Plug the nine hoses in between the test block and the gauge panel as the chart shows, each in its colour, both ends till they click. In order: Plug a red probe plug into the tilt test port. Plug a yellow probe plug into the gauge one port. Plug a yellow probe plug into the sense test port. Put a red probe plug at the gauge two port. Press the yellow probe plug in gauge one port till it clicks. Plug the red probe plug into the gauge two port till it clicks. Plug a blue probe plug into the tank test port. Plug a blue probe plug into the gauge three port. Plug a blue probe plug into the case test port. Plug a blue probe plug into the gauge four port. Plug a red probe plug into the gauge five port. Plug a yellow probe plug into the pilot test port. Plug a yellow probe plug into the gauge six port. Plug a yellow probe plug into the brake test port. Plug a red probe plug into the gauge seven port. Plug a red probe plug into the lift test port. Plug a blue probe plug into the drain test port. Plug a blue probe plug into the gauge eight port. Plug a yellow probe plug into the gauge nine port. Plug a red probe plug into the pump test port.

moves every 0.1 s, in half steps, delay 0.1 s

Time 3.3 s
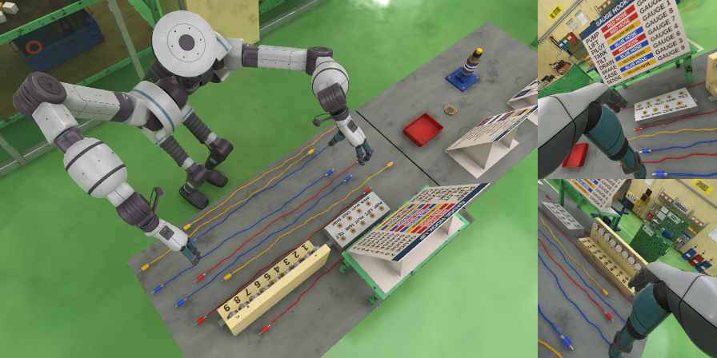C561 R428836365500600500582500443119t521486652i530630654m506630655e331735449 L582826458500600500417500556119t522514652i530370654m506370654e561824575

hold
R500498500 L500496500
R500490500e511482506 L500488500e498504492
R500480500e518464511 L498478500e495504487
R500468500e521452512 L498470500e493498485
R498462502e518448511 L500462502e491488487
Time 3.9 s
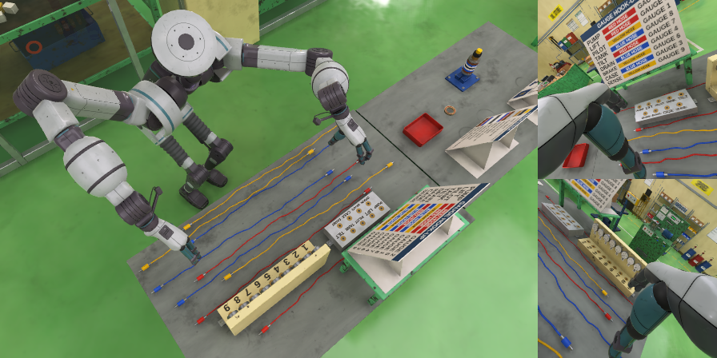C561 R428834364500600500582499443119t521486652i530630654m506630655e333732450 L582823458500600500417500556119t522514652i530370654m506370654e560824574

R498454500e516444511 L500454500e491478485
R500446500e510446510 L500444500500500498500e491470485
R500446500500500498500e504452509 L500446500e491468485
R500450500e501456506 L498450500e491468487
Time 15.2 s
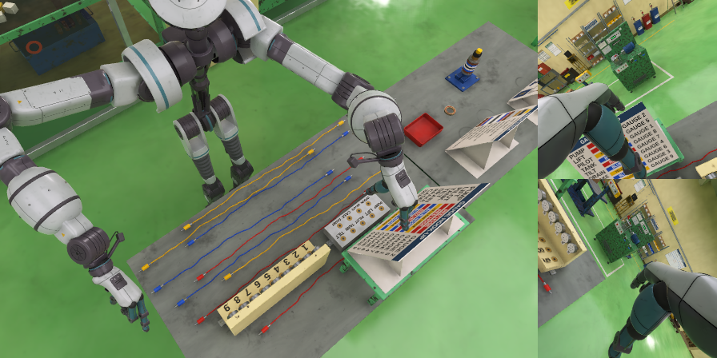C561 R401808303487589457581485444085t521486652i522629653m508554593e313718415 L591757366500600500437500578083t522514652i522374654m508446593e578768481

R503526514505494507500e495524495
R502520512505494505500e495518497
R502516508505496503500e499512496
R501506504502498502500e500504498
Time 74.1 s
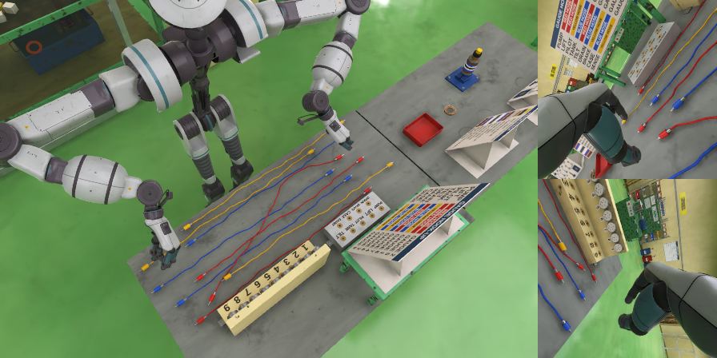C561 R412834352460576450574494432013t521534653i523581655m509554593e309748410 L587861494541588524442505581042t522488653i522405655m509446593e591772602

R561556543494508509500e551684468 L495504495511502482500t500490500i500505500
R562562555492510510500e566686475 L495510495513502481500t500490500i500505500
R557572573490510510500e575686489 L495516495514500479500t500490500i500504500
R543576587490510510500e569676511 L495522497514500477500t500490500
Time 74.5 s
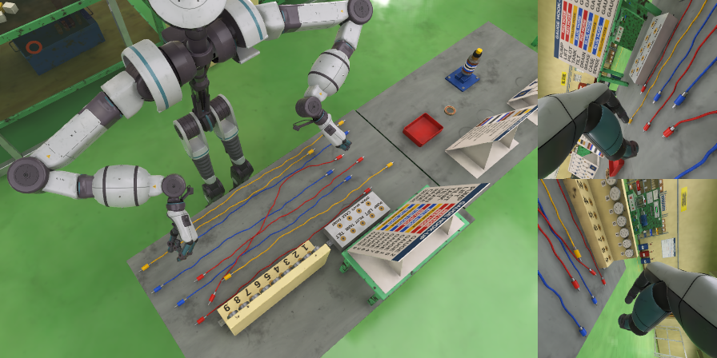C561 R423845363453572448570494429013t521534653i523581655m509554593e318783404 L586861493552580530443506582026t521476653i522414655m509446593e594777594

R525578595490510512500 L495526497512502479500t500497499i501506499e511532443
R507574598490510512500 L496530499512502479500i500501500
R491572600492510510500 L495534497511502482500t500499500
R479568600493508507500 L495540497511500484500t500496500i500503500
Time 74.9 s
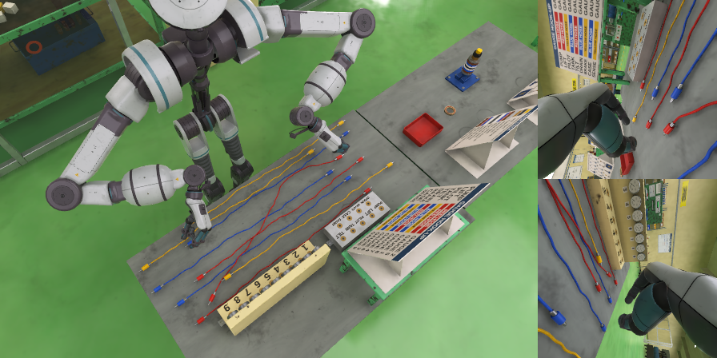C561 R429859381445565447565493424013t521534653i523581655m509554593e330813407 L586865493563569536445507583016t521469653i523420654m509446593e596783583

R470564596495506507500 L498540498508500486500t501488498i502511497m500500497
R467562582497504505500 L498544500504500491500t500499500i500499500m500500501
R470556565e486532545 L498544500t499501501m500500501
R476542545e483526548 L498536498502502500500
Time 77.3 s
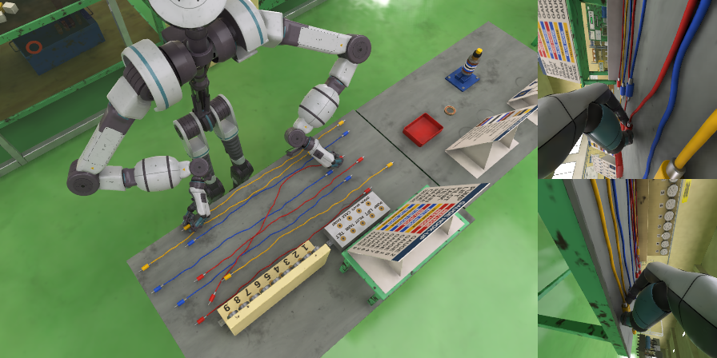C561 R420892407440560447562492422006t519541653i523580656m509554593e326837436 L586892492570559539447508584000t521454650i524424654m509446588e594800569

Rt502506500i501490499 Li504522493m500500496
Rt502506500i501489499 Lt502486496i504522492m500500496
Rt502505498i501490497
Rt503514495i503482494m500500497 Lt502485496i504523492m500500496
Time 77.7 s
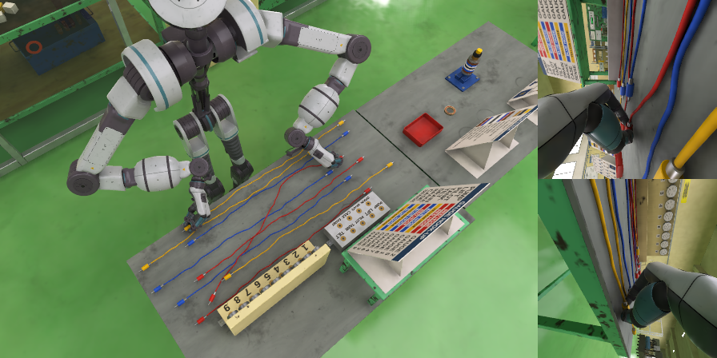C561 R420892407440560446562492422000t519545654i523577657m509554593e326837436 L586892492571559539447509584000t521454650i524424654m509446583e594800569

Rt504522491i505474489m500499496
R498506500t504524490i505470488 L501506504
R498494500t504523491m500500496 L501494504t503484494i504524491m500498499
R500478502m500500496 L498478502
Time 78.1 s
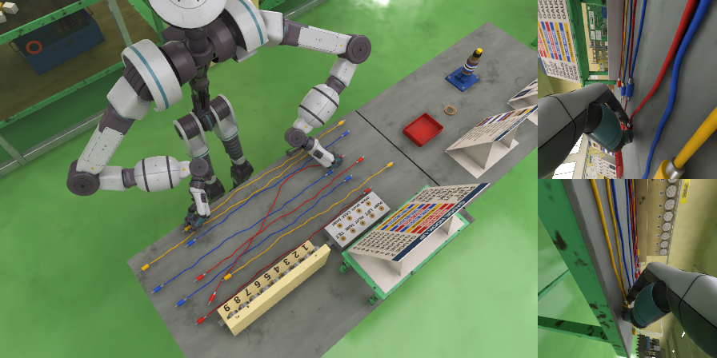C561 R420892407440560446562492422000t520548652i523577656m509554589e326837436 L586892492570560539447509584000t520453651i524424654m509446579e594800569

R516446499501504494500m500500496e499514525 L495442495494498503500
R536420497499506484500t503517494i504477492m500500496e506538560 L488412488487496505500t502488496i503517495m500500499
R551412492498508478500t503514496i503481494m500500496e521564586 L479404486481496506500t501494499i501509498
R562416482498508478500t504516495i504478493m500500496e545580593 L479410484479494506500t501491498i502511497
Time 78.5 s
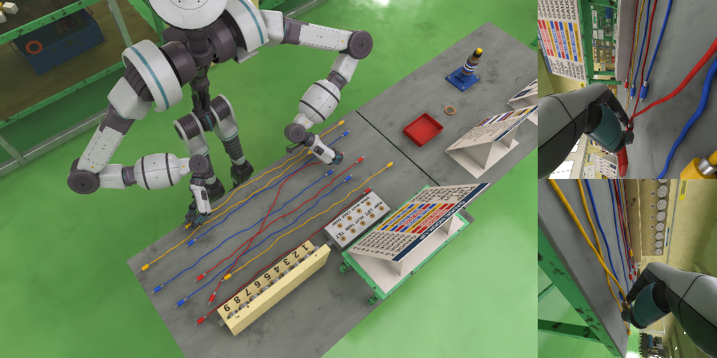C561 R423883407442563448560489421000t519547653i523576656m509554585e326840441 L584882491569562537446511583000t521455652i524426654m509444579e595795573

R573426466497508476500t504519494i504476492m500500496e572588588 L480424481479494508500t501488496i502514495
R583434453497510474500t504523492i504475491m500501497e593580551 L483430477477494508500t502484495i503516495
R587440453499510472500t505526490i505473489 L484438470478494510500t502482494i503518494
R590440460500510469500t504524491i504476491m500502498 L487436462476494513500t502484494i503516494
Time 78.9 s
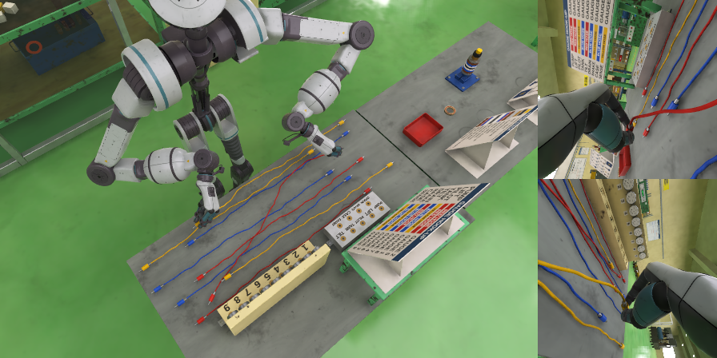C561 R437868401450572451552480417000t519545653i524574656m509554580e339856456 L580866487564571529442520579001t521456652i524427654m509444578e596790577

R588438471500510467500t504520493i502480492 L488434449472494516500t501491497i501509497e507480495
R588438481501512465500t505513496i497486495 L489432443470494516500t501493498i501508497e508480488
R584440494501512463500t507514496i501484495 L491436434469494516500e508484480
R582446504503512461500t507513496i502485495 L493442430469494518500
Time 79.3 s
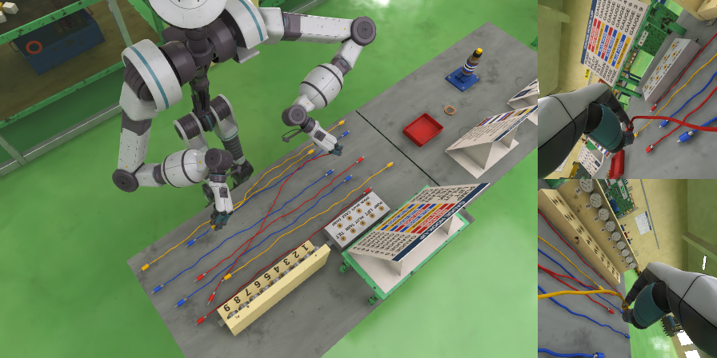C561 R456856395464582455539470413000t517546653i524575656m509556578e362867454 L577853477555582517436528572001t520457652i524426654m509444578e597786576

R578454515503510461500e610538552 L487452433469494520500
R573458520505510462500t505516495i503483494e609534569 L482454438469494520500t502490497i502509497
R567468530505510462500t504519494i503481494e590522552 L475462444470496522500t502487496i502511496m500500501
R563472533505512462500t504522492i504479492e568512527 L473470446472496522500t502485495i502514495
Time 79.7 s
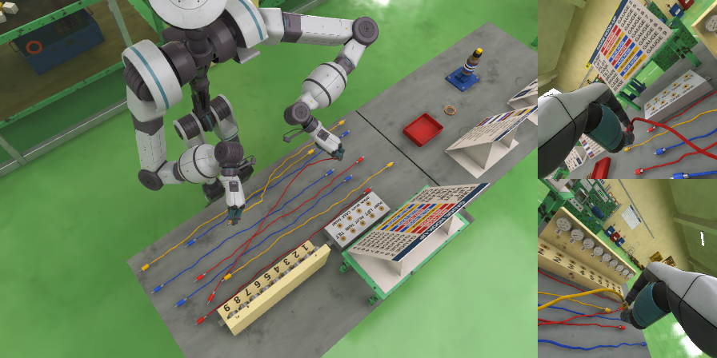C561 R473846397484590460523464409000t520545653i524574655m509556578e385874462 L574843463543590501429534562001t520457652i524427654m509444578e598784572

R560482535507512462500t504524491i504476491e559510533 L470480451472496524500t502483494i502516494
R558484538509512462500t505522492i504478492e558508548 L469482453472496524500t502485495i502514495
R553494543509512464500t504519494i503481494 L468492459472496526500t503483495i503516495
R548498546509512464500t505521493i504479493 L470498461472496526500t503481494i503518494
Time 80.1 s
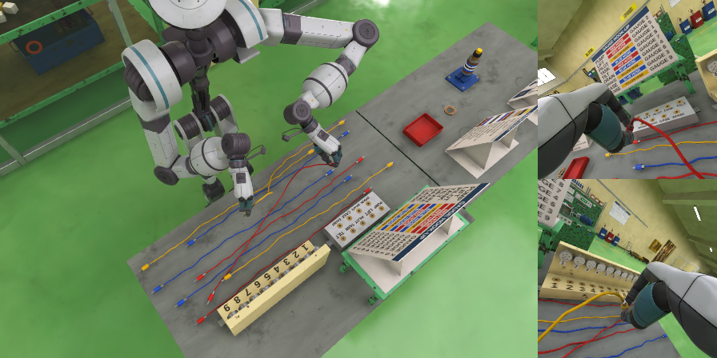C561 R486841404506594466506465406000t520545653i524574655m509556578e399876470 L567838452528594484422533553000t520456652i524427654m509444579e599785568

R542504547512512465500t504524491i503476491 L479506455473496528500t503479492i503521492
R536512548514512465500t505526490i504473489 L489514443475496529500i503521492
R531520545514512465500t505523492i503476491e498502576 L503524432477494529500t503478492i504522492e496518489
R528528537514512465500t505520494i503480493e478500545 L516530426477494531500e497518486
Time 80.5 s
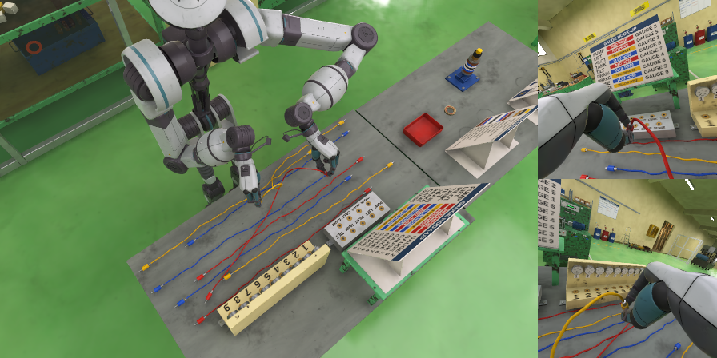C561 R496841414526592472490473404000t519546653i524574656m509556578e405877485 L562838441511594467414526545000t520455652i524426654m509444579e598789567

R538534509516514464500t505513496i500486495e481500506 L528538421477494531500e496520489
R553540478516514466500t505513496i502487496e494500471 L536546422478494533500e494526491
R565542447517512470500t505515496i502486496e502498424 L543548427479492530500e492526489
R570542429515512473500t504517495i502483495e496494387 L548550432481492530500e492528489
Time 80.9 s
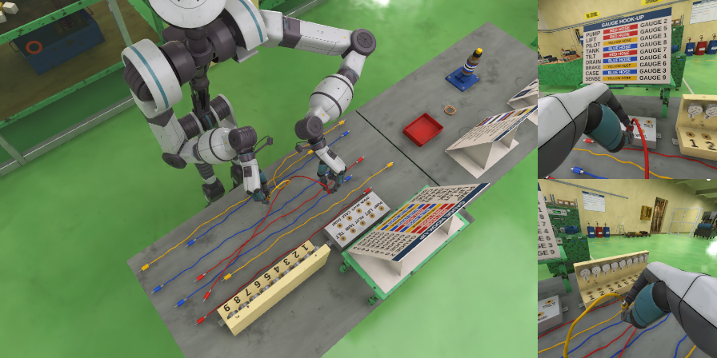C561 R505848417546586477475488404000t520545653i524575656m509556578e403878488 L566845425493588453408513538000t520455652i525427655m509444579e597793563

R568540418513512475500t504520493i502481493e495488367 L549548438483492526500e491526487
R564540412514510477500t504522492i503478492e494480363 L548548444486494523500
R557540407512506488500t505524491i504476491e497470360 L550548452493496516500
R553536406t506526490i505474490e512468382 L554542453500498508500
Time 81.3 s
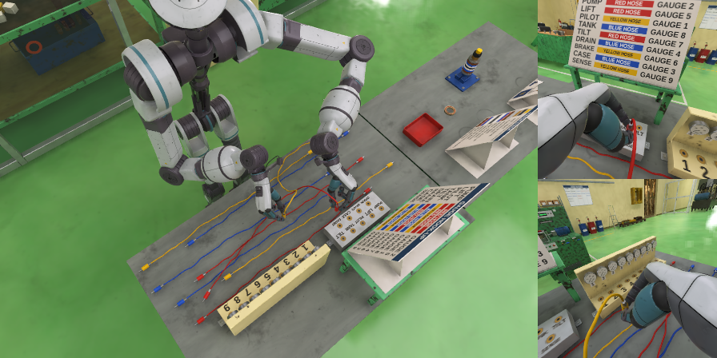C561 R519856402558579481466502406000t520546653i524575656m509556578e403875464 L574855412480580444405499532000t520455652i525427655m509444579e595799560

R548532411504500501500e519470407 L549540458503498506500
R542532425505500503500e518472423 L544538465
R529518441504500501500t505525490i502473489e515476440 L534524475502500502500
R519512462 L521514484502500502500
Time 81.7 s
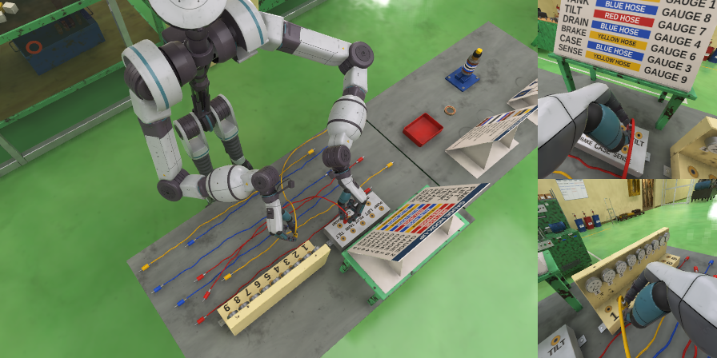C561 R530863385559579484465507407000t520546653i527575656m509556578e406869444 L584863403476579444405493531000t520455652i525427655m509444579e595801554

R507508482 L509510494
Lt503484495i502516495m500500499
Rt506519494i503480493 Lt503491497i501509497
Rt505512497i502487496
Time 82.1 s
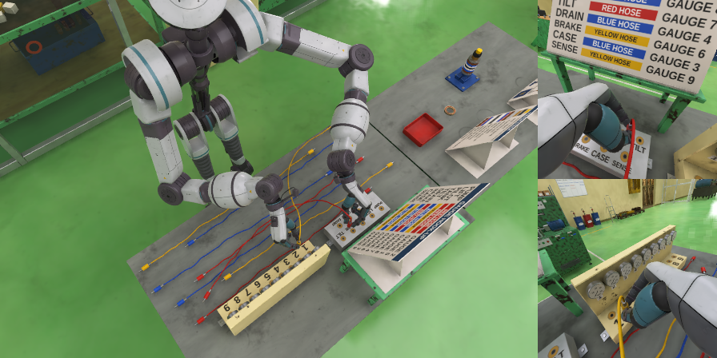C561 R532865380559579485465508407000t519546653i524574656m509556578e408868440 L587865401475580445405492531000t520455652i524426655m509444579e595801551

hold
Rt505513496
hold
R500500500
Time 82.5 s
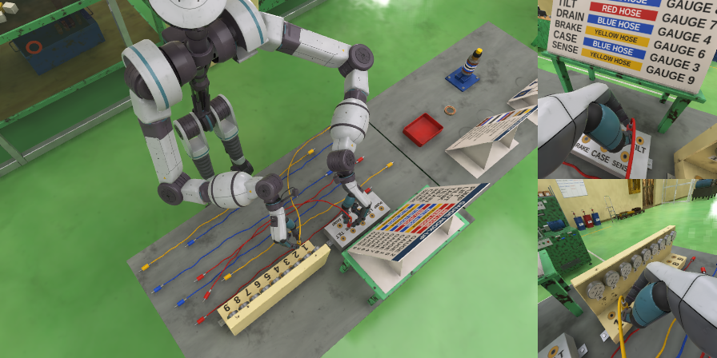C561 R532865380559579485465508407000t521545654i524574656m509556578e407868440 L587865401475580445405492531001t521456652i524426655m509444578e595801551

hold
hold
R502500502498514502500 L496500501502484500500
R503500504498528502500e537496501 L494500501502470500500
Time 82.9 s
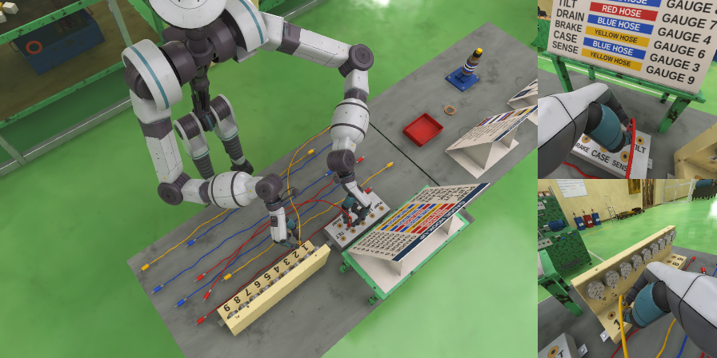C561 R532865380559579485465508407000t521545654i524575656m509556578e407868440 L587865401475580445405492531001t521456652i524426655m509444578e595801551

R505500507498536502500t503515495i502486496e545490489 L492500500504462497500t501489497i501511497m500500501
R505498505498536502500t503518494i503484495e550490494 L496500501504462497500t502487496i502513496
R505500505499536504500t503520493i503481493 L491500498504462497500t502484495i503515495
R505500507499534504500t504522492i504478492 L494502499504462497500t502482494i503518494
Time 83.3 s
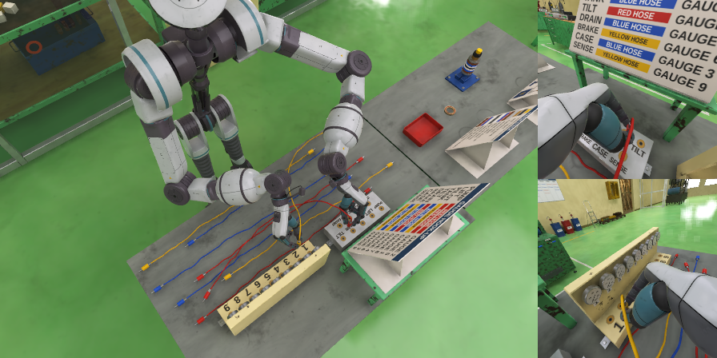C561 R532865380553580472446506416000t521545653i524575656m509556578e415867440 L586865401489581442401493509000t521456652i524426655m509444578e592806546

R503500506498524502500t504524491i504476491 L496500499504474497500t502480493i503520493
R503500504t504526490i505473489 L498500500t503479493i504524491
R500500500t503523492i504476491 Lt503481494i504521492
Rt503516495i502482494 Lt502488496i502514495m500500499
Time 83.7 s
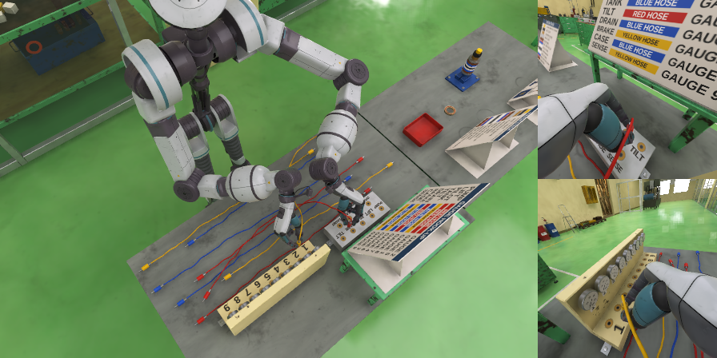C561 R533865380547580463433505426000t520546653i525574656m509556578e423867444 L586865401500582442401494491000t520455652i524427655m509444579e590810540

Rt503512497i500486496 Lt502491498i500511497
hold
hold
Rt504513496 Lt502489497
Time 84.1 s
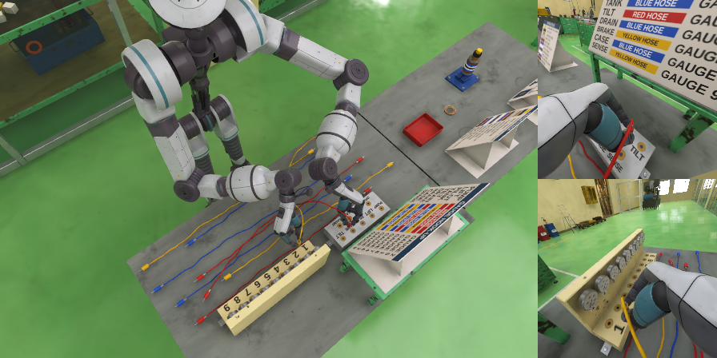C561 R533865380547580463433505426000t518545654i524574656m509556578e423867444 L586865401500582442401494491001t520457653i524427655m509444578e590810540

hold
hold
hold
hold
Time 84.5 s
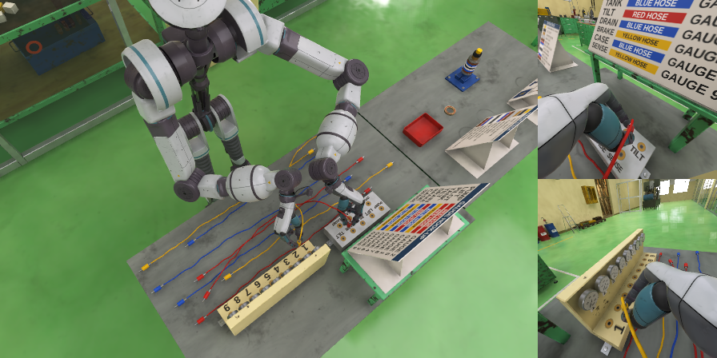C561 R533865380547580463433505426000t519545653i524574656m509556578e423867443 L586865401500582442401494491001t520457653i524427655m509444578e590810540

R511502494500490500500t504514496i503485495 L498502490500514500500t502487497i502513496m500500501
R524504485502478500500t504515495i503484494e487494474 L496504480500526500500t502486496i502514495e510484508
R529506480504470499500t504517495i503482494e481490467 L497506474500532500500t503485495i503516494e512480510
R531508480504470499500t504521493i502480493m500500501e482490469 L495506474498534500500t503481494i503519493e510482510
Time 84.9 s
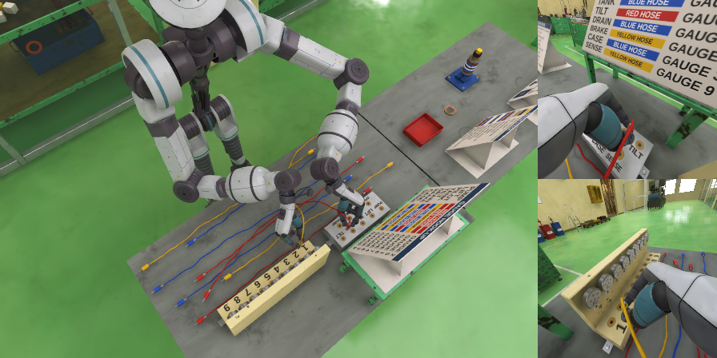C561 R535865379549580466438505422000t519544654i525574656m509556578e422866441 L585865400496582443400494499000t520457653i524427655m509444578e591809540

R531506480504470499500t505524491i503477491e482488469 L495506474498534502500t504478493i504522492
R529506482502472498500t505526490i504474489e477482456 L495506476498534500500t504475491i504525490
R523512483502474498500t506529489i505471488e476484460 L498512478498528500500t504473490i505527489
R518520486502480498500t507531487i506469486e481490473 L497520484500522500500t505470488i506530487
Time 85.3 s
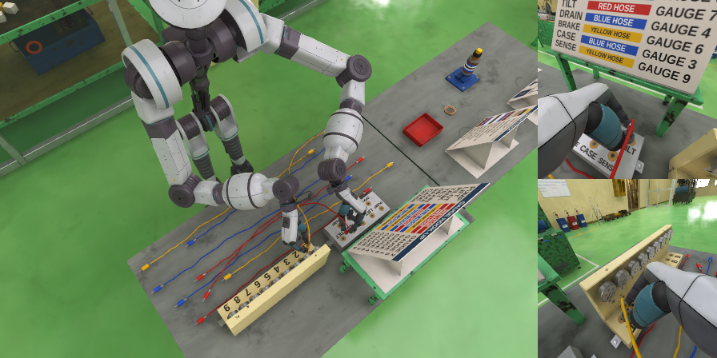C561 R542867376554581478455507411000t518545653i524573655m509556579e419864434 L584867394482582445403494522000t520456653i524428655m509444579e592805541

R511524492502488500500 L498524490500512502500
R506522497 L499522496
R500522502t509528489i504472488m500500499 L500520502t505473490i505527489
R500518502t509521493i503478492 L500516502t504480493i504521492m500499499
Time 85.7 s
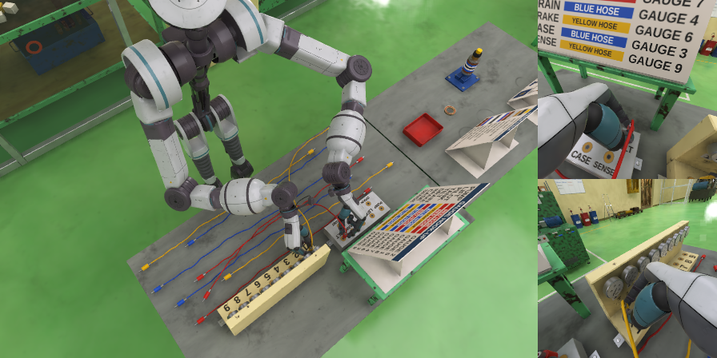C561 R544871374556581484463507407000t516546653i524573655m509556579e417862431 L583871392477582447405493532000t520456653i524428655m509444579e592806541

R500514500t509515496i502485495m500500498 L500514500t503487496i502514495
R500514498m500500499 L500516500
L500510500
Rt505516495m500500501
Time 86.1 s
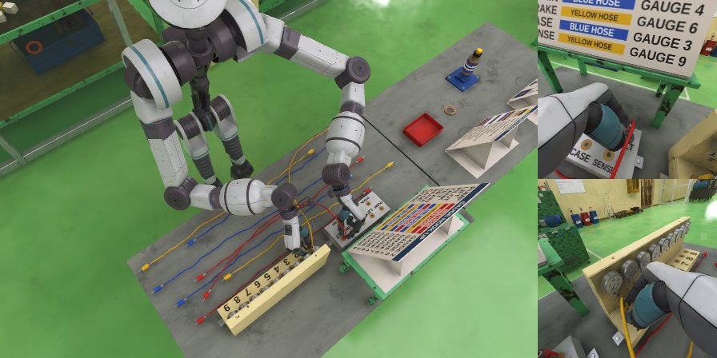C561 R544874374556581484463507407000t519544653i524573655m509556577e416863432 L583874392476582447405493532000t520456653i524428655m509443578e591807541

Lt503483495i503517494m500501501
Lt503486496i502514495
hold
hold
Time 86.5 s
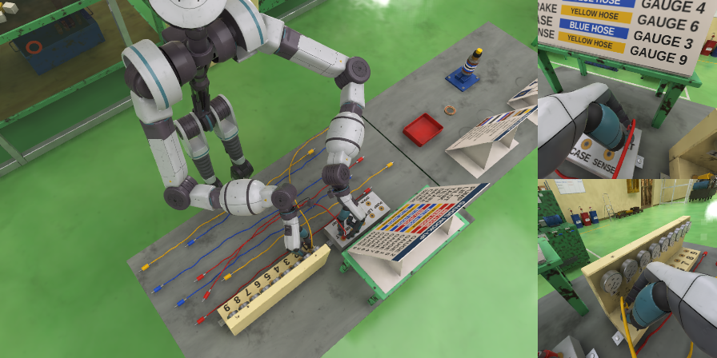C561 R544875374556581484463507407000t520544654i524573655m509556578e416863432 L583875392476582447405493532000t520456653i524428655m509444578e591808541

hold
hold
hold
R500504500 L500506500
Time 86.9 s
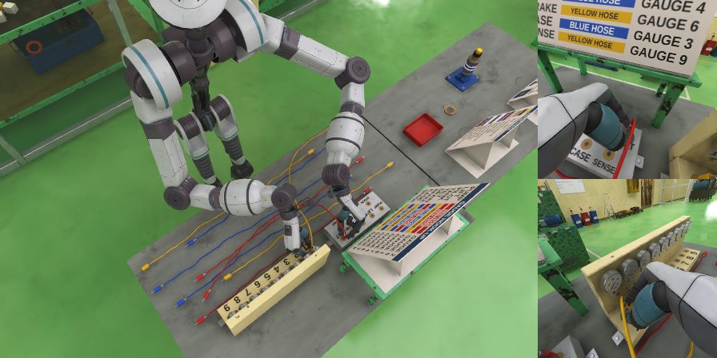C561 R544875374556581484463507407000t520544654i524573655m509556578e416863432 L583875392476582447405493532000t520457653i524428655m509444579e591808541

R500508500 L500510500
R500512500 L500514500t503484495i503516495
R500514500t502512496i502488496 L500514498t502487496i502513496
R502510500t501504499i501496499 Lt501496499i501504499
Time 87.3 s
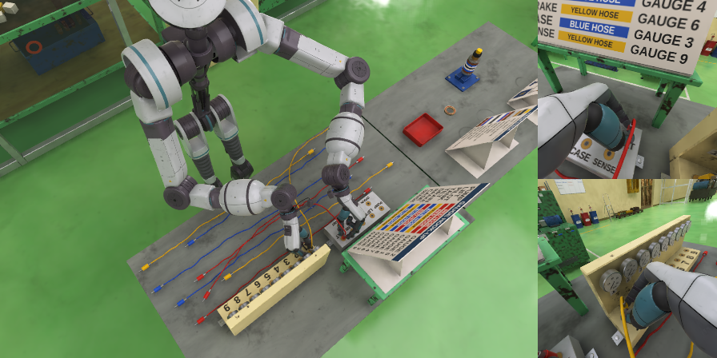C561 R544875374557581484463507407000t520544654i524573655m509556578e415863433 L583875392477581447405493532000t521457653i524428655m509444579e591808541

R502504500t500499500i500501500 L500504498500502500500t500501500i499500500
R502496500 L500500498i500499500
R502492500i499501500 L500494498t500501500
R506476497t501499500 L499476494t500501500i500499500
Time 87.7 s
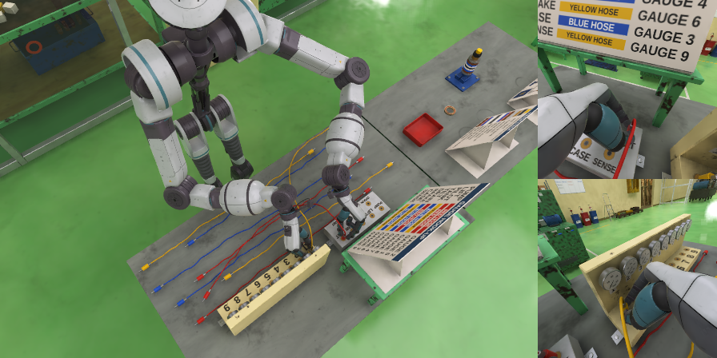C561 R544876374556581484463507407003t519542654i524575656m509556578e415864433 L583876392476582447406493532002t520458653i524427655m509444579e591808541

R507462497t502504499i501495499m500498515e511490486 L498462492t501497499i500504499m499501514e507480493
R506468497t503510497i502490497m500498512 L498470492t502491498i501509498m500501512e507482493
Rt503516495i503485495m500499506 Lt502485496i502514495m500500506
R500506500502500500500t503519494i503483494m500500496 L496508501t503482494i503517493m500500496
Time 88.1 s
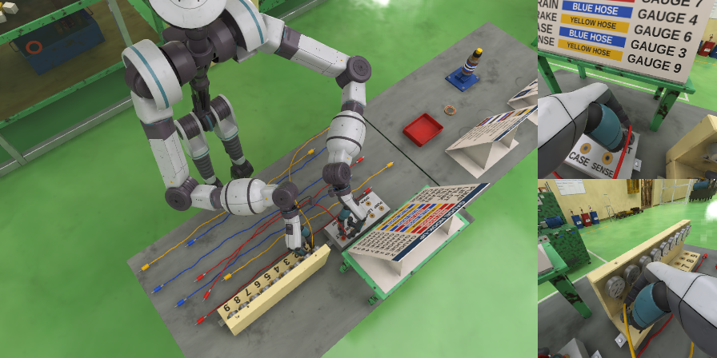C561 R545870374557581484463507407000t521545653i524571655m509554589e417862431 L583870391476581447406494532000t521457653i524429655m509446589e592806540

R500504500t502520493i503481493m500500496 Lt501486496i502512496m500500496
Rt503523491i503479491m500500496 L500506500t502484495i503515495m500500496
R500508500t503525490i504476489m500500496 L502508500t502481493i503518493m500500496
R502518500t504527489i505473488 L500520500t503478492i504521491
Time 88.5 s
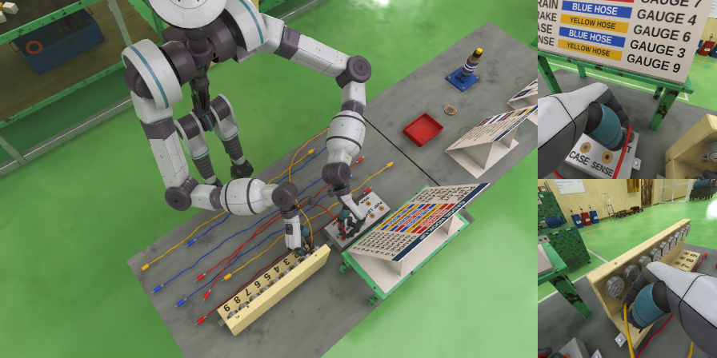C561 R545871374557581484463508407000t521548652i525570654m509554585e417862431 L582871391476581447406493532000t521454652i525431654m509445585e592806540

R502532500m500500496 L500534500t503475490i504524489m500500496
R500544500i505474488m500501497 L500544500t503472489i504527488
R500548498t504528488 L502550500m500499497
R500546500 L502542500i504526488
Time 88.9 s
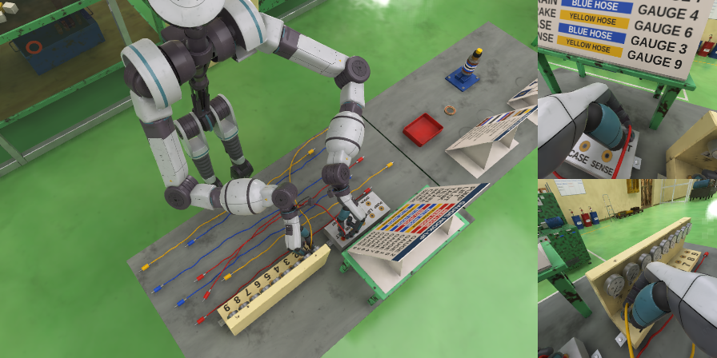C561 R545873374558580484463508407000t523547653i525566653m509555580e417863432 L582873391476581447406494533000t522454652i526432654m509445580e591807540

R500540502t500528488i503480490m500501499 L502528502t502473489m500499499
R500522502t498519493i501488495m500500502e497502496 L504512501t501482493i502515493m500500503e504498499
R498502502t497501498i498504500m500499508e498500490 L505492505t499499499i499498499m500500507e509488506
R483488507t495488500i495515502m500500510 L510478520t498511501i497486501m500503511e515480524
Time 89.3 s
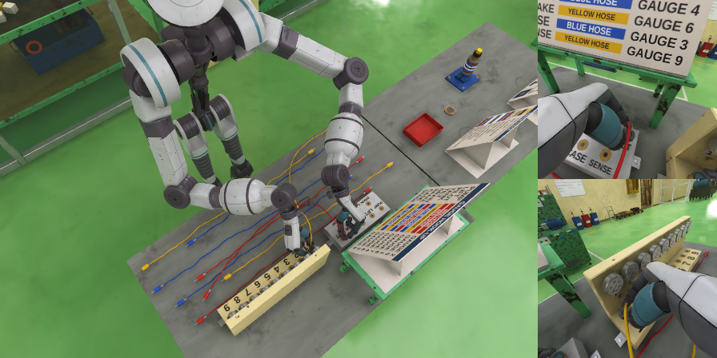C561 R545873374558580484463508407000t526547653i528565652m509556579e416863433 L582874391476581446406494533000t523453652i526433654m509444579e591808539

R464478515t496486501i497518503 L517470535t498514501i496485501m500502510e515476538
R466476515t495486501i496517503m500500507 L515468536t498514501i497485501m500500507
R485476507t498494501i498507501m500500503 Lt499506500i498494500m500500503
Rt500499500i500501500 L496498503500500500500t500501500i500499500m500499502
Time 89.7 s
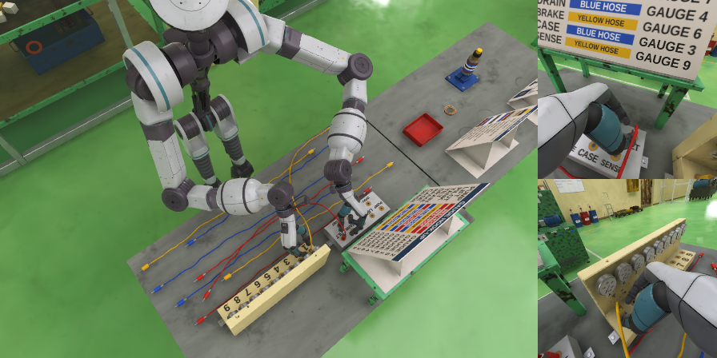C561 R541870376557581484463508407014t521535653i523582655m509555590e413864432 L585870396476581447406494532013t521465653i523418655m509447591e593805545

Rt501502500i501498500m500500501 Li500502500
Ri500498500 Lt500499500
Lt500499500
hold
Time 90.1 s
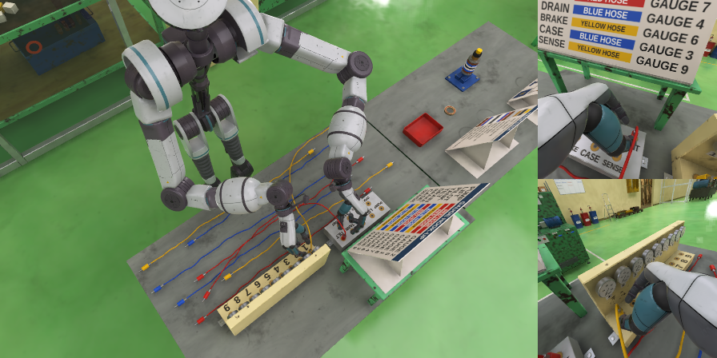C561 R540870375557581484463508407015t521534653i523583655m509555592e413863432 L584870396477581447406494532015t521467653i523417655m509446593e593804545

R497506507 L497506505
L498508502
hold
hold
